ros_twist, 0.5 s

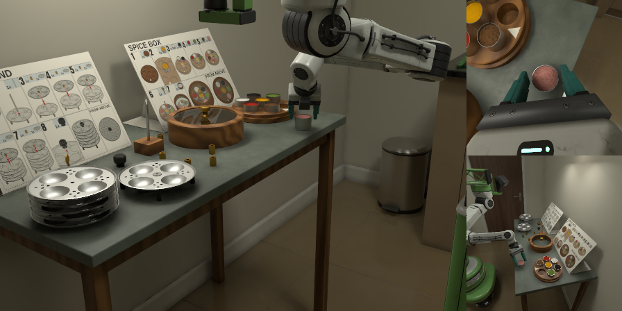R 589 -431 49, 31 -51 -80, -86 -51 0, 64. Base. Camera -216 1054 546, 55 -76 -35, -81 -58 -2

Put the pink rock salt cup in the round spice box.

twist: {linear: {x: -0.001, y: -0.002, z: -0.005}, angular: {x: 0.00, y: 0.00, z: 0.02}}
gripper: {position: 0.041}
cmd_vel: {linear: {x: 0.000, y: 0.000}, angular: {z: 0.000}}
